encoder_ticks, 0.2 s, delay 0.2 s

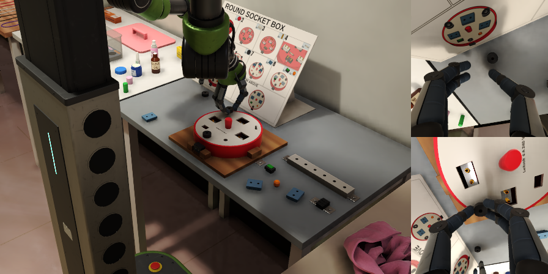R joints -48 4 74 -39 -62 -106, 412 56 75, -1 1 -100, -98 21 1, 15, tips 0 -17 145, 12 15 146, -12 16 146. L joints 16 14 61 25 -101 44, 486 296 67, 4 6 -100, -48 -87 -7, 32, tips 0 25 145, 12 -24 147, -12 -24 146. Torso joints 816. Base. Camera -493 -922 836, 53 65 -55, 77 -63 1
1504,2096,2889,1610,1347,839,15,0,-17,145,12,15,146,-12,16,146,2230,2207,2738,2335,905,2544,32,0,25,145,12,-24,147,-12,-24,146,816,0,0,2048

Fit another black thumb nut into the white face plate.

1498,2220,2726,1642,989,1355,0,0,-3,140,12,6,143,-12,5,142,2230,2207,2736,2335,905,2544,32,0,25,145,12,-23,147,-12,-24,146,816,0,0,2048
